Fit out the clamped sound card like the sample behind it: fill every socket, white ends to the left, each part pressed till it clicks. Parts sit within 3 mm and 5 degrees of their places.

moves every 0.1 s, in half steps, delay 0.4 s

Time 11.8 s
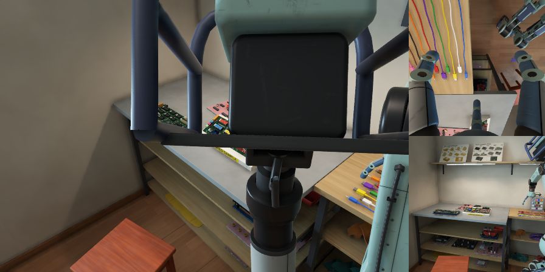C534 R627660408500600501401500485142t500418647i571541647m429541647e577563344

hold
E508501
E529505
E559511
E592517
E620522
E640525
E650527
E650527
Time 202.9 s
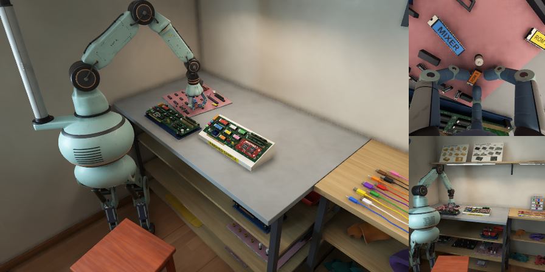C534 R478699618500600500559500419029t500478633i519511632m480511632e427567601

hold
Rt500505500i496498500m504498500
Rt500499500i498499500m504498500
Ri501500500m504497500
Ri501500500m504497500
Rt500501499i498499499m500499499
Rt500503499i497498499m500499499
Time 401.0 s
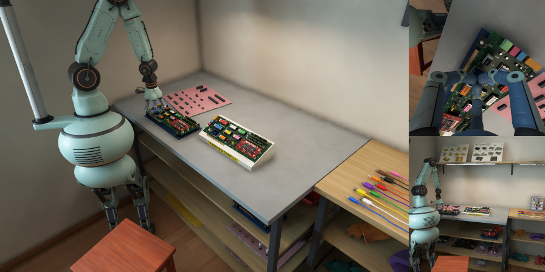C534 R426692599501600501575499566004t500491630i509506630m492505630e404545597

Rt500515491i481488484m520486483
R502514504t500512493i483489486m518488486
R504504505t500504499i492495496m509494495
R503494502t500494504i503501503m497500503
R503482502t500491504i508504504m492504504
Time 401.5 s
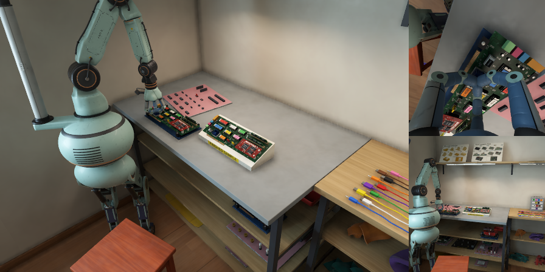C534 R426693599501600501575499566000t500494627i506504627m494505627e404546597

R502468504
R500458503i505503503
R510460510
R525478524500502500500
R547492548500504500500
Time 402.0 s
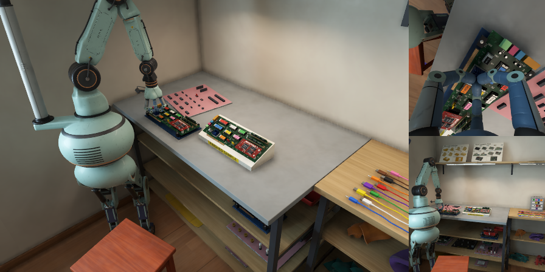C534 R426690599500600500575500566009t500487632i510506631m490506631e402544596

R571498573500506500500
R589500589500508500500
R599502599500510500500
R601502603500510500500
R603500607503510500500
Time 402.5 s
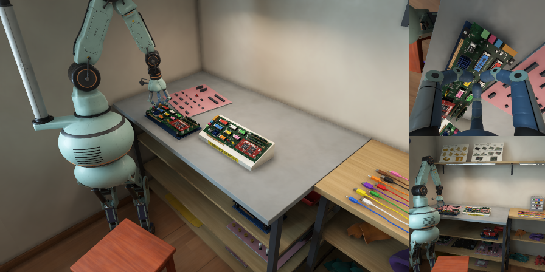C534 R434683607500600500577500564015t500484632i514507633m486508632e397541594

R601500603503510500500
R601502603501510498500
R594504595501510498500
R576508579501508498500
R555510556
